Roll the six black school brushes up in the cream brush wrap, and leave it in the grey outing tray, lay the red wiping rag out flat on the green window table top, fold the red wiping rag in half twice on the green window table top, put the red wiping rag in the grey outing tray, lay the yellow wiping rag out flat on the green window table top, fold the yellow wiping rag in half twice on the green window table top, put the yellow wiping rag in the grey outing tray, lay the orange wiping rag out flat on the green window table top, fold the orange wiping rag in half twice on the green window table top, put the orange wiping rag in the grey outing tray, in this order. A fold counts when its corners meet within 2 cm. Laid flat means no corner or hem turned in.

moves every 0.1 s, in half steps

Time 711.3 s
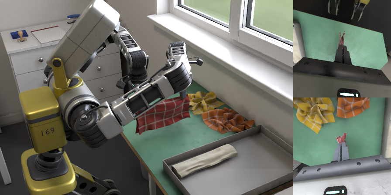C530 R526684572510599505545499411002e515623496 L482685550501600500455500589002e453624614

R473500554501500503500 L474500552
R474500550 L475498549
R477500543499500502500 L478500545
R480500540 L482500540
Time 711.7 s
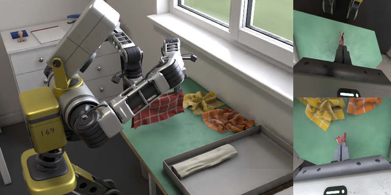C530 R521684582509600504545500411002e510625506 L477684560500600500455500589002e444625623

R484500535499500502500 L484500535
R487502527 L487502527
R492508516 L492510516
R499518504 L496518505
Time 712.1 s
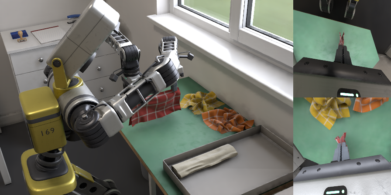C530 R519686587508600504545500411002e507627513 L475686565500600500455500589002e439627627

R504524495 L502522494
R506524487 L506522487
R509522480 L511522480
R513520473 L513520473
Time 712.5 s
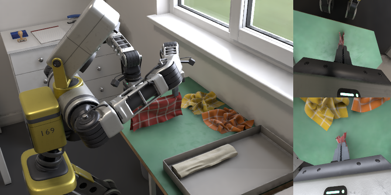C530 R520691583508600504545500411002e509629510 L477691562500600500455500589002e442629626

R515518469503500503500 L515518467504500501500
R517516468507500504500 L515516467507500504500
R518516466509500505500 L515518467509500505500
R516518465511500506500 L515518467511500506500
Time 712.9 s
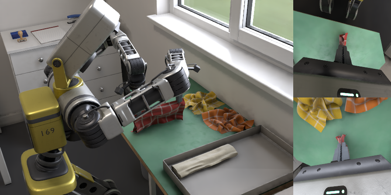C530 R524694577505599509545506411002e515629502 L480694555497600505455494589002e451629618

R515518467513500506500 L517520468513500506500e547494444
R515520469513500506500 L517520470513500506500
R513522473513500506500 L514520471513500505500
R513524473513500506500 L512522472513500505500
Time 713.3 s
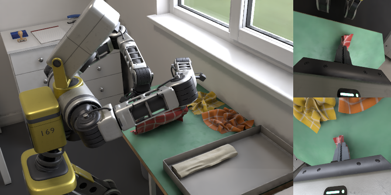C530 R527699570501598518544516412002e520632490 L483699548492599515456483588002e461629607

R513522473513500506500 L513524473513500506500
R513522473513500506500 L513524475513500506500
R513524475513500506500 L513524475513500506500
R513526475513500506500 L513524475511500504500
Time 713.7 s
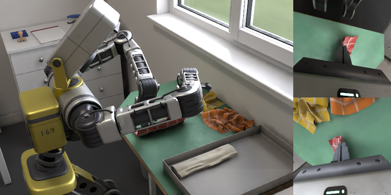C530 R530704565496596528543526414002e524636480 L486704543487596524457473586002e468632596

R512526477513500506500 L512526477513500506500
R512526477513500506500 L510526476513500506500
R510526476513500506500 L510526476511500506500
R512526477511500504500 L512526477509500503500
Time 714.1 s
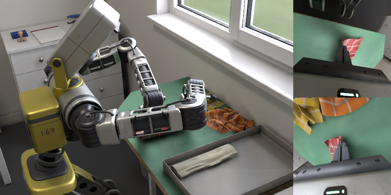C530 R532709559492593536541536417002e526642471 L488709538483593532458464583002e472636585

R512526479509500503500 L512528479508500503500
R511526480507500504500 L511526480508502503500
R508522482505500504500 L508522482506502502500
R508518484504500501500 L508518484506500502500
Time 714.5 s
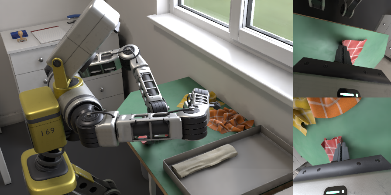C530 R534714555489591541541541418002e526646465 L491715534482591537459459581002e474640577

R506512489504500501500 L506512489
R504506493 L503506492
R501502496 L501502496
hold
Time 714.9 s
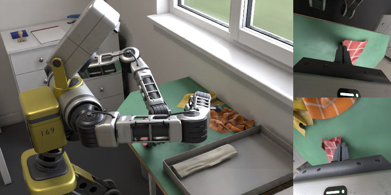C530 R535716554489590542540542419002e526648463 L491716532481591538459458581002e475642574

hold
hold
R502502494493500496512 L502502494492500497512
R506502489484500492528 L506502489486500493528
R506500487478500490500 L507500486478500490500
